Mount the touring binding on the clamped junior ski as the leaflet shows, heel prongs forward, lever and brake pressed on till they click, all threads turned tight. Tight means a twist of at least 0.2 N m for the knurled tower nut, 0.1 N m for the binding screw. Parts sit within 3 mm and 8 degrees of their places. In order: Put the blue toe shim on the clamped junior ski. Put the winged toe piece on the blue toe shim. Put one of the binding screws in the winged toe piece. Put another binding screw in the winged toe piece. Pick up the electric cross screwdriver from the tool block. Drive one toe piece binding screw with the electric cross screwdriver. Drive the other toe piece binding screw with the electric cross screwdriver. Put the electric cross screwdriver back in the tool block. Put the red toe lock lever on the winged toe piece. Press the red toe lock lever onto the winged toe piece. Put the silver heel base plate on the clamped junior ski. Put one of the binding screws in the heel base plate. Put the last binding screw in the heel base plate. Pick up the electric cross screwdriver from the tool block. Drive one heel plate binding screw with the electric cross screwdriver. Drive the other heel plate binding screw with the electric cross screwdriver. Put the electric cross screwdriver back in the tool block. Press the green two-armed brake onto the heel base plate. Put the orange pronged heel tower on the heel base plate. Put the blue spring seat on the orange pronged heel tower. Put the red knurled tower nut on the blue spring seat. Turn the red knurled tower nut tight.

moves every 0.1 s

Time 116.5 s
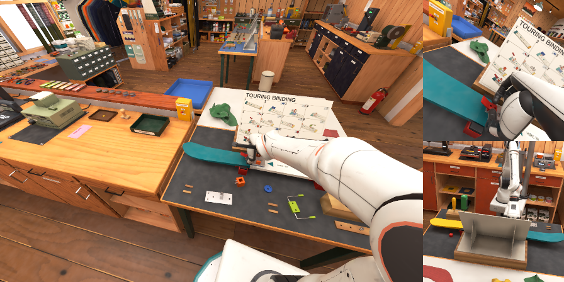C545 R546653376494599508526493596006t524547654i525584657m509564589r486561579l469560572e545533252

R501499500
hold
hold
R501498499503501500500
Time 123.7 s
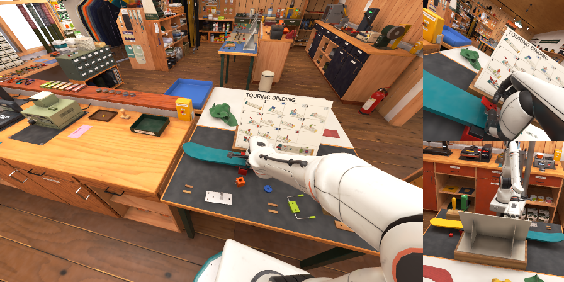C545 R547653377500596529532473591006t524546655i526584657m509564589r486561580l469560572e545533248

hold
hold
R501500500t501509495i500493497
R501500500500498500500
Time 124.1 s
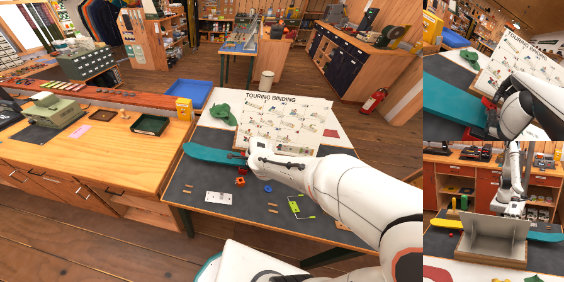C545 R547653377500595530532472590007t524546655i525584657m509564589r486561580l469560572e545533249

R501501500499496500500
hold
R500501500
R500503499
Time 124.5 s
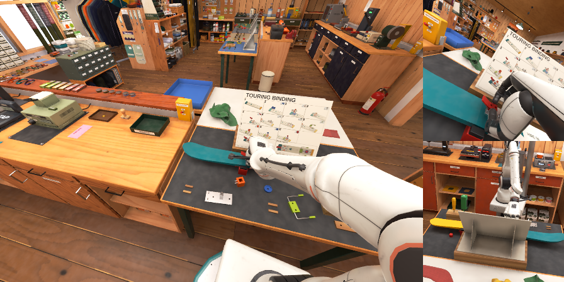C545 R547653377499596529529473592006t524547653i525585658m509564589r486561580l469560572e545533249

R500505499
R500505499
Rt501507499
hold
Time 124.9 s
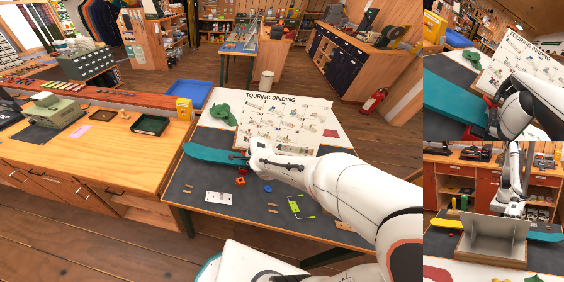C545 R547654377499596529529472591005t524549652i525587658m509564589r486561580l469560572e545533250

hold
R501503499
R501502499
hold
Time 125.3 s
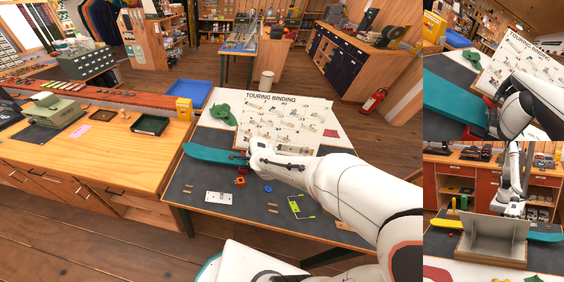C545 R547653377499596529529472592006t524548653i525587658m509564589r486561580l469560572e545533249

Rt501506498i502490495
R501503499
hold
R500504499
hold
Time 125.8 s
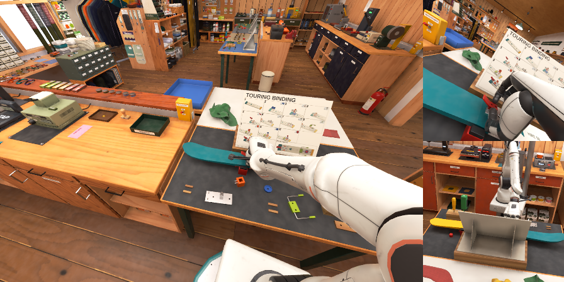C545 R547654377499596529529472591006t524548652i525586658m509564589r486561580l469560572e545533250

R500504499
hold
Rt500505499
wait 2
R500500499
R500497499
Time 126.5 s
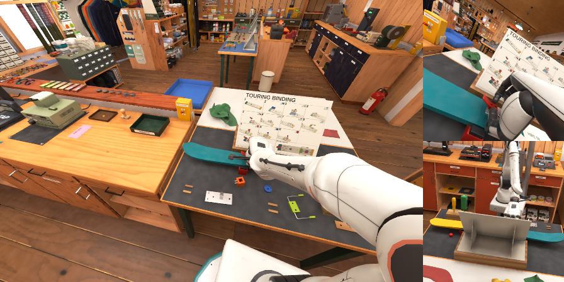C545 R547654377499596529529472591006t524548652i525586658m509564589r486561580l469560572e545533249

R500496499
hold
hold
hold
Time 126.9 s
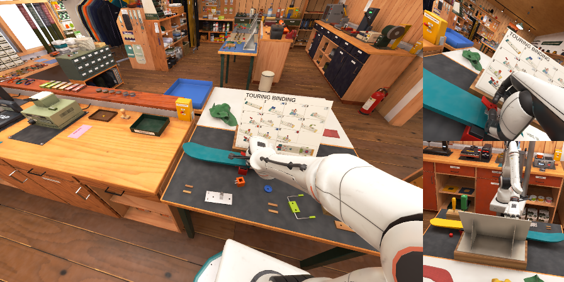C545 R547653377499596529529473592006t524547654i525585658m509564589r486561580l469560572e545533248

R501500499501499500500
R501501499503498501500
R500502499
R500502499
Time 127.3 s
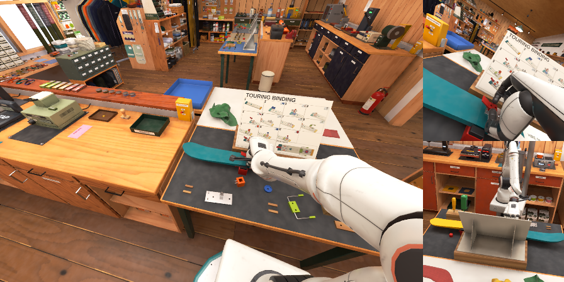C545 R547653377498595531528470591006t524547654i525585658m509564589r486561580l469560572e545533249

R500503499
R501505498
R500506498
hold
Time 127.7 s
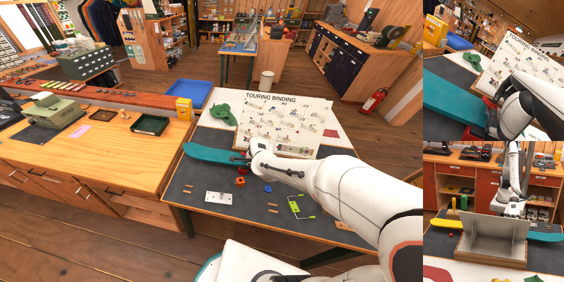C545 R547653377498595532528470591006t524548652i525586658m509564589r486561580l469560572e545533249

hold
hold
R501500499
R500497499
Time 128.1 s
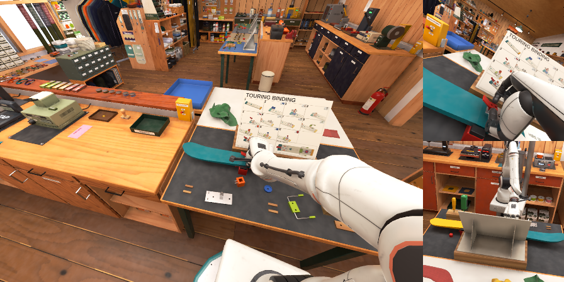C545 R547653377498595532528470591006t524548652i525586658m509564589r486561580l469560572e545533249

R500497499
hold
hold
hold
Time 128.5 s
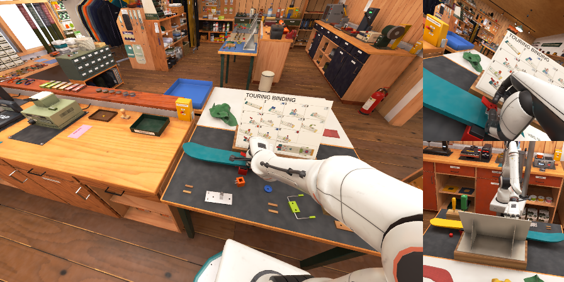C545 R546653377498595531528471591006t524547654i525585658m509564589r486561580l469560572e545533248

R501498498502501501500
R500498497503502501500
R500498498503502501500
hold
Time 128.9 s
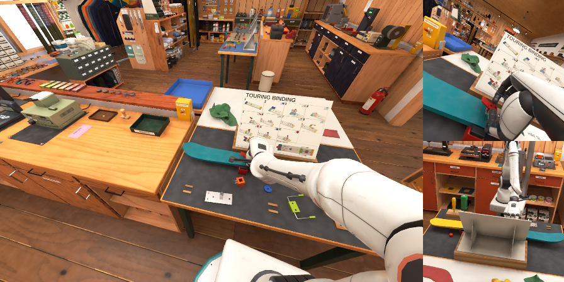C545 R546652376497594534530468590006t524547654i525585658m509564589r486561580l469560572e545533247

hold
hold
R500501499
R500502499
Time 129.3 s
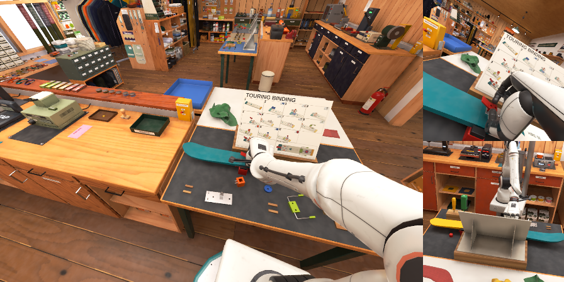C545 R546653376497594535530468590006t524547654i525585658m509564589r486561580l469560572e545533248

R501503499
R501503500
R501504500
hold
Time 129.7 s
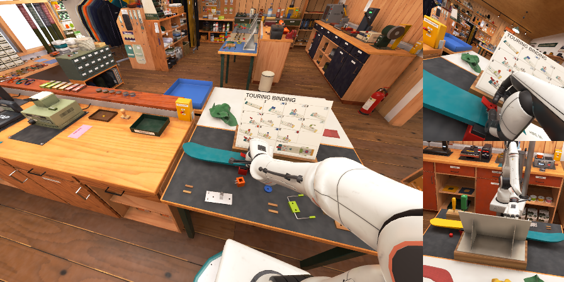C545 R546654376497594535530468590007t524546654i525584657m509564589r486561580l469560572e545533249

Rt500508497
hold
hold
Rt500504498i500496498
R500500499t501500500i500499500
